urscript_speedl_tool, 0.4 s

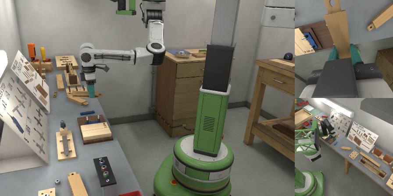R -277 495 1242, 2 100 6, -34 -5 94, 39. Base. Camera 622, 1 38 92, 100 -4 0

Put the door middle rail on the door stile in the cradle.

speedl(in_tool([0.000, 0.000, 0.000, 0.00, 0.00, 0.00]), a=5)
rq_move(254)
set_base([0.096, -0.210, 0.000])
